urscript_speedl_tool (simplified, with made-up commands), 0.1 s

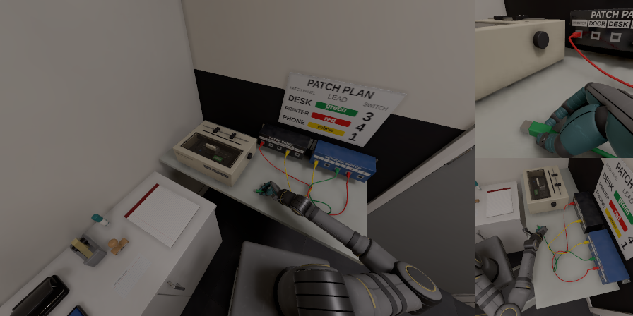R 116 683 395, -71 70 13, 18 0 98, 2, tips 13 28 104, 13 49 105, 5 37 59. Base. Camera 694, 0 74 67, 100 0 0

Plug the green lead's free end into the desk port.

speedl(in_tool([0.000, 0.000, 0.000, 0.00, 0.00, 0.00]), a=5)
rq_move(255)
set_thumb([0.000, 0.000, 0.000])
set_index([0.000, 0.000, 0.000])
set_middle([0.000, 0.000, 0.000])
set_base([0.000, 0.000, 0.00])
